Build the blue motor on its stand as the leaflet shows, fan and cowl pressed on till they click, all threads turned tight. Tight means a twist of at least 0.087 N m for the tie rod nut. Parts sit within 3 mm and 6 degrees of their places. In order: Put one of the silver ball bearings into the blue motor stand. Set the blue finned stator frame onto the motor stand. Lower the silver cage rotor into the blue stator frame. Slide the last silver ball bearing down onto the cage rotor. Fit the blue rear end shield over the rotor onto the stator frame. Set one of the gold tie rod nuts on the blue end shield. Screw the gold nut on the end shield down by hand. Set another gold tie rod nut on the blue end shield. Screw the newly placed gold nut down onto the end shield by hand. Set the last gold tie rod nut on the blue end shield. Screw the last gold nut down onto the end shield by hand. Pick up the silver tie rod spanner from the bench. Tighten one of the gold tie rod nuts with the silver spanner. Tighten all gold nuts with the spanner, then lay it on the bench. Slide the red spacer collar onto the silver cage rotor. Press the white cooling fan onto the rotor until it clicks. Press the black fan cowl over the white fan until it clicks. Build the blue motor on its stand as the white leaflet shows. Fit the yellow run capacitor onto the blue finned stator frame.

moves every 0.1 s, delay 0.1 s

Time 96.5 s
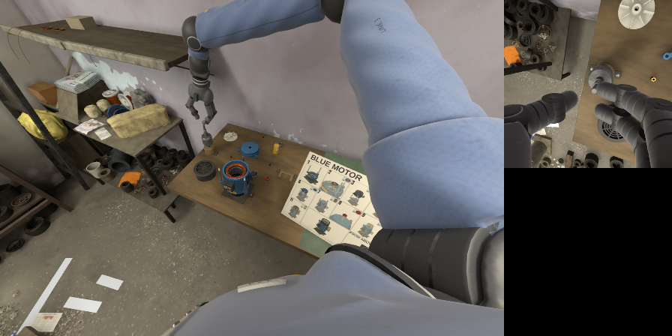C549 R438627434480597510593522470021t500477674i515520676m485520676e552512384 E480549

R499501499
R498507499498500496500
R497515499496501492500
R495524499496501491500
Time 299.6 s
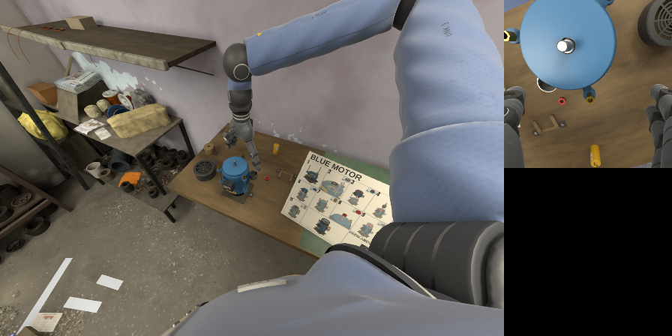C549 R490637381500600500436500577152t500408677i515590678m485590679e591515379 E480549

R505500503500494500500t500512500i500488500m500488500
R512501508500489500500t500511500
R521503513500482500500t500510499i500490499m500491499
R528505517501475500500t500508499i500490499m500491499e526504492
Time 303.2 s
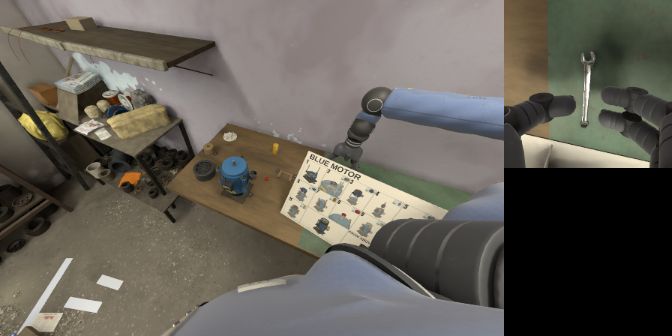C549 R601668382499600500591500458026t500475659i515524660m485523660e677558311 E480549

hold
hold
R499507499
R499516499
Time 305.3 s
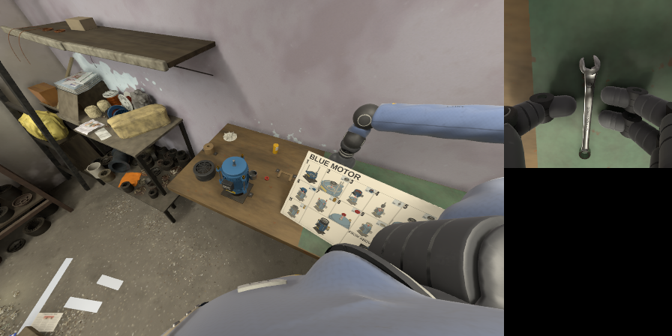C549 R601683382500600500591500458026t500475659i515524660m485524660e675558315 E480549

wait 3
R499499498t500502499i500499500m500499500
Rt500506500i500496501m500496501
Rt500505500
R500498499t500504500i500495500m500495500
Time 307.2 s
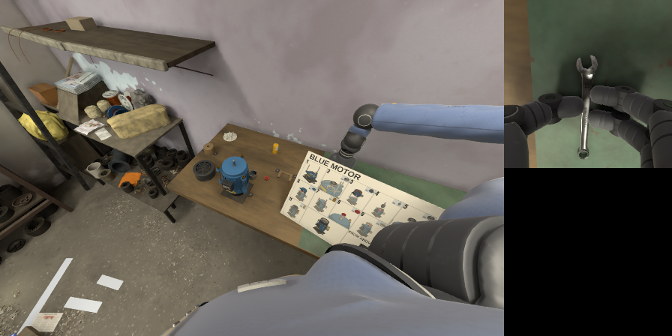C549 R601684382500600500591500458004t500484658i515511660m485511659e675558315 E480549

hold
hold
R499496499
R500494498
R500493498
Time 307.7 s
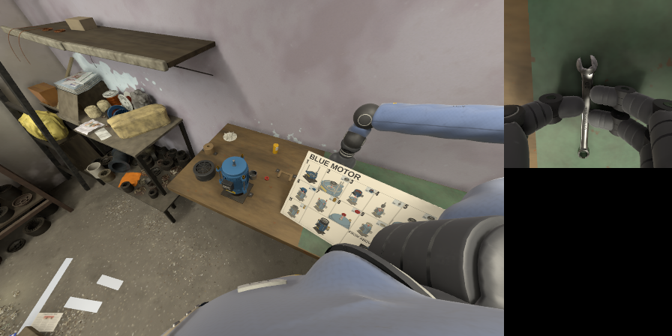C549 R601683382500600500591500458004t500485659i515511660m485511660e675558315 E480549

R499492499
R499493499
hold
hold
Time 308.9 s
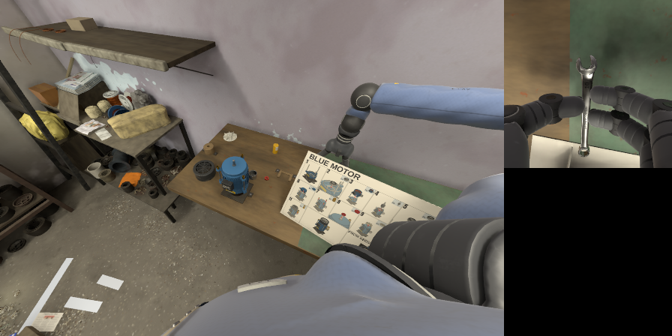C549 R589665391500600500589500454004t500485659i515511660m485511660e669551326 E480549

R455483528500504500500t500504498m500497498
R456483527500504500500
R455483526500503500500
R454482524501503501500
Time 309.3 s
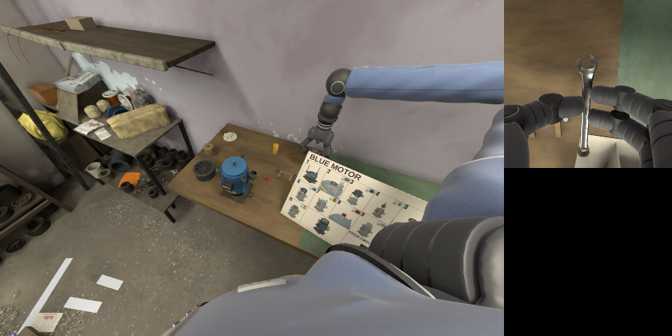C549 R570659403501600499586499449004t500485659i515511660m485511660e654544344 E480549

R452482520501503501500
R451481512500504500500e465486531
R449480504500504500500e465483528
R448479497501503501500e465474523
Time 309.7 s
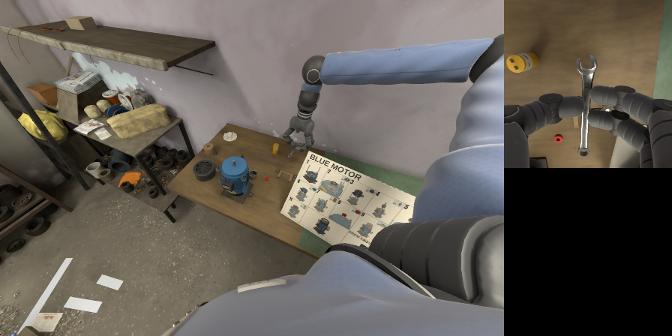C549 R549651409501600500583499444004t500485659i515511660m485511660e638536358 E480549

R449479491500503501500e464474521
R450478489500504500500e466482520
R450479489500504500500e465484519
R449480489500503501500e459475517
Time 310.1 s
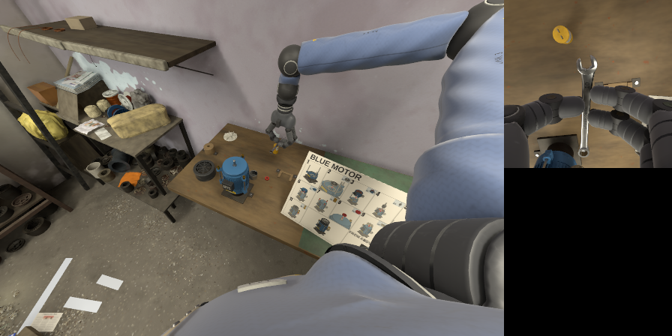C549 R527643406501600500580500440004t500485659i515511660m485511660e622526368 E480549

R449480489500503501500e458474515
R449478489500503501500e460480514
R450479489500503501500e460488514
R450479488500504501500e459490513
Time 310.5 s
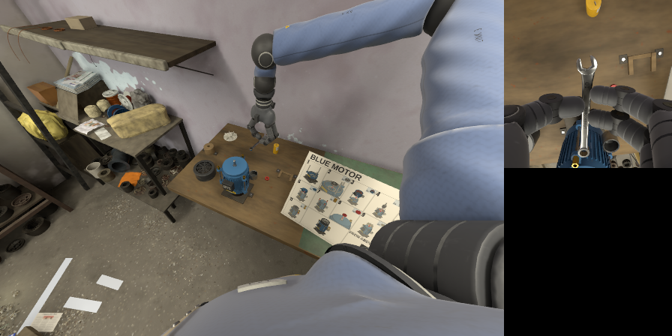C549 R505634402500600500577500436004t500485659i515511660m485511660e604515374 E480549

R450480486499504500500e457480509
R452480481499503501500e456472504
R454480475500503501500e462477502
R459481467500504500500
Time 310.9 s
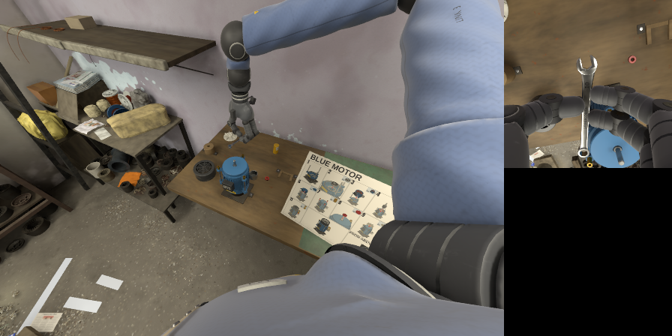C549 R484626394500600500573500432004t500485659i515511660m485511660e585504377 E480549

R464483462500504500500
R468484458500503501500
R469485456500503501500e474491501
R470485455499503500500e471489500
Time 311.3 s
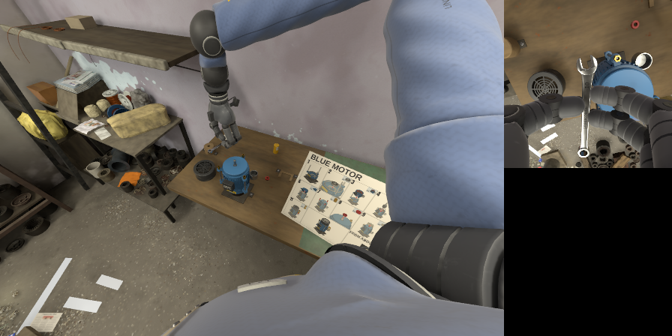C549 R469619377500600501569501428004t500485659i515511660m485511660e572499377 E480549

R469487455499504500500e469491500
R469494456499504501500e468497501
R471504458499504501500
R480524470499504500500
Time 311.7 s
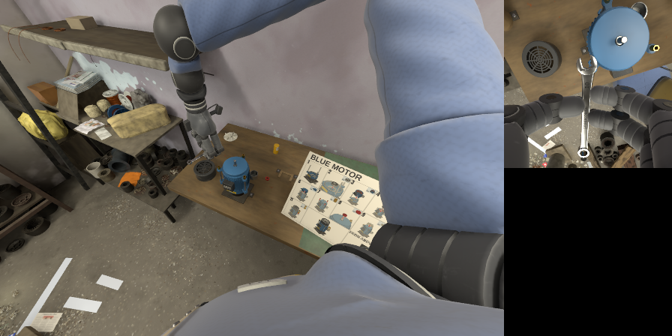C549 R456617359500600501565500424004t500485659i515511660m485511660e557497378 E480549

R489541484499504500500
R496546495500504501500e488532513
R499541498500503501500e493527510
R500529498
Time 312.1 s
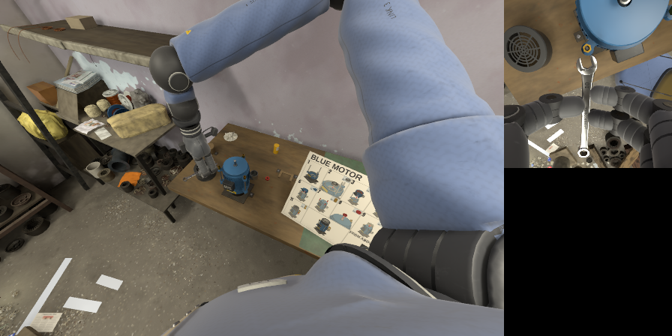C549 R454636355500600500560500420004t500485659i515511660m485511660e549508383 E480549

R500517498
R500507499
R500502499
hold
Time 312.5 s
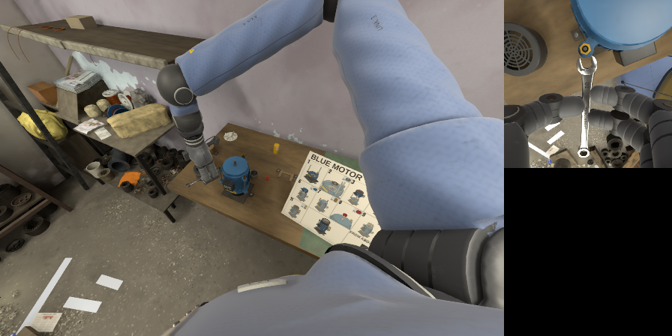C549 R454641355500600500560500420004t500485659i515511660m485511660e548512384 E480549

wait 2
R500498498
R501496498
R502497499
hold
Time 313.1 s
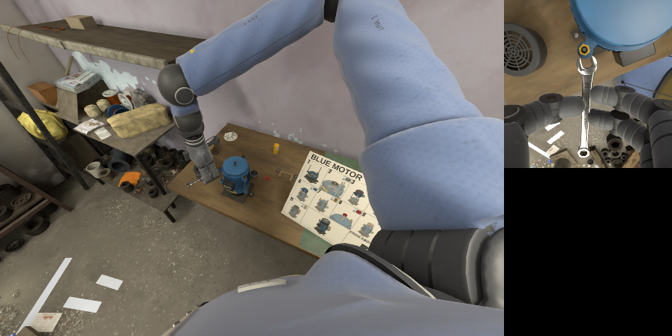C549 R454640355500600500560500420004t500485659i515511660m485511660e549511384 E480549

R501499500t500503499
hold
R500498500
R500499500
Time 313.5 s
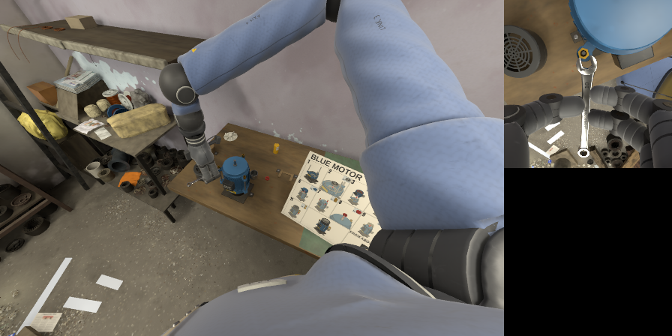C549 R455640355500600500560500420004t500485659i515511660m485511660e549511384 E480549

R499499498
R499499498
hold
hold
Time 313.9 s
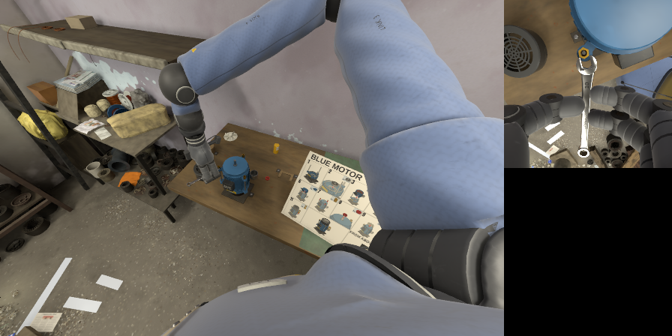C549 R455640355500600500560500420004t500485659i515511660m485511660e549511384 E480549

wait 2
R498499498500503500500
R496499499500506500500
R496498500500507499500
R497498500500506499500
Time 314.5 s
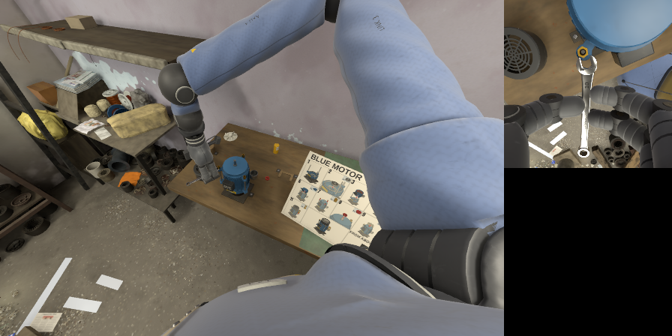C549 R454640355500600500555500417004t500485659i515511660m485511660e548512384 E480549

hold
R499499499
hold
hold
hold
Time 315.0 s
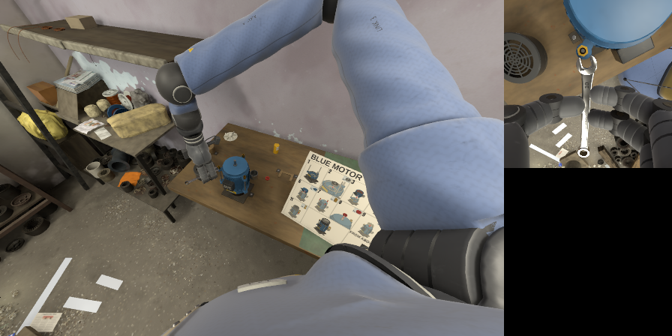C549 R453640356501600500552499415004t500485659i515511660m485511660e548512384 E480549

R500499500501500501500
hold
R501499500
hold
R500498500
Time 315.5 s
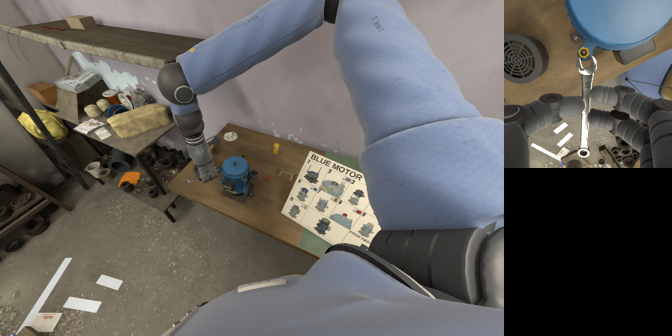C549 R454640356500600500552501415004t500485659i515511660m485510660e549512384 E480549

hold
R500499499
R501499500
R502499502
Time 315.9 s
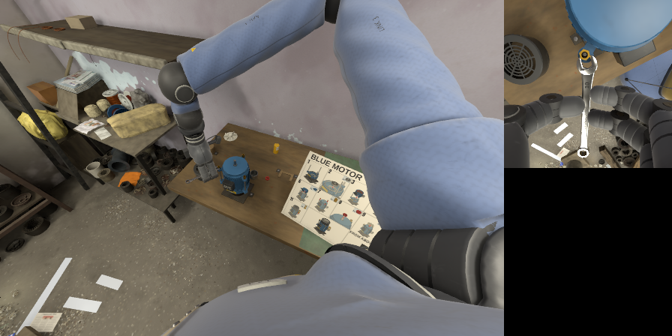C549 R454640357500600500552501415004t500485659i515511660m485510660e550512384 E480549

R503499502
R503499502
R502499501
hold
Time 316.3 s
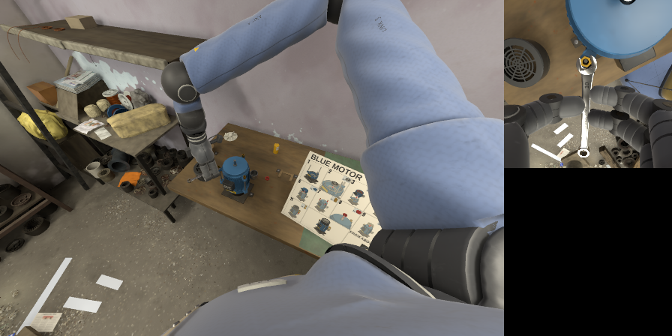C549 R455640358500600500552501415004t500485659i515511660m485510660e551512384 E480549

R500498499
hold
hold
R500499500500502500500
R499499501500506500500
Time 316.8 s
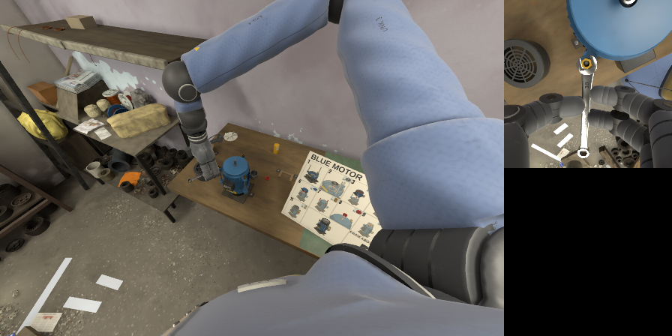C549 R456640358500600500552500414004t500485659i515511660m485510660e552512384 E480549

R498499502500509500500
R498499503500510500500
R498498503500510500500
R500499498500499500500
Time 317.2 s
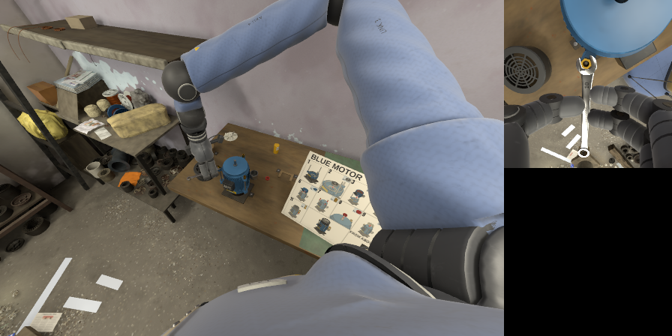C549 R455640359500600500541500409004t500485659i515511660m485511660e552514385 E480549

hold
hold
hold
hold
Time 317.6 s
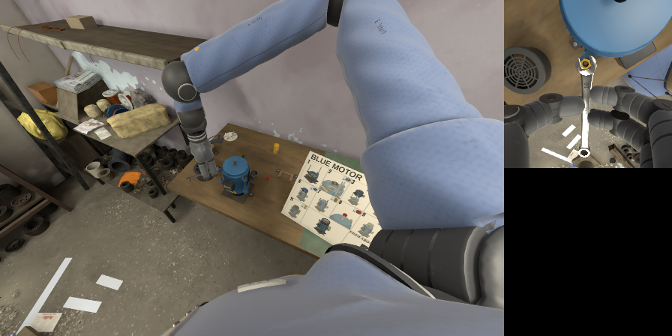C549 R455640359500600500543500410004t500485659i515511660m485511660e552514385 E480549

hold
R498498500500503500500
R498498501501506500500
R498498501
hold
